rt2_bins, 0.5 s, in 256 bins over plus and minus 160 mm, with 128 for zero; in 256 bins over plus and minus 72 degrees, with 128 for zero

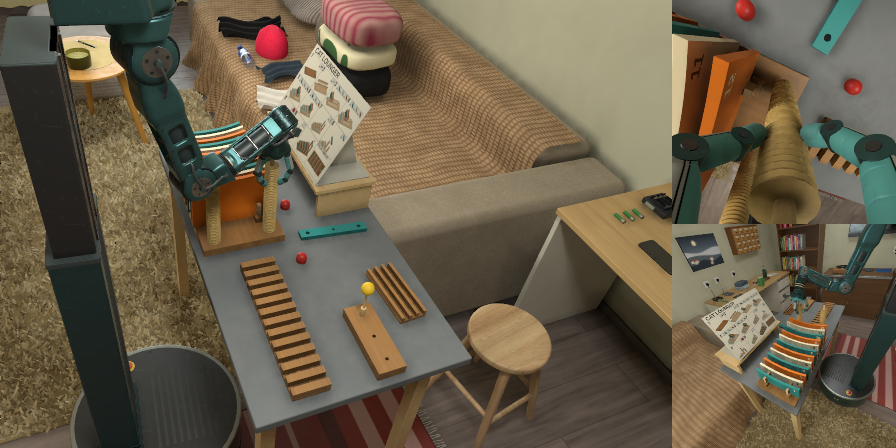R 395 210 986, 0 -1 -100, -1 -100 1, 33, tips 0 -25 152, 21 12 152, -21 12 152. Base. Camera 27 -1074 2014, 31 68 -66, 94 -32 11

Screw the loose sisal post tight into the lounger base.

0 128 128 128 128 127 71 194 128 114 133 144 137 136 113 136 136 128 128 128
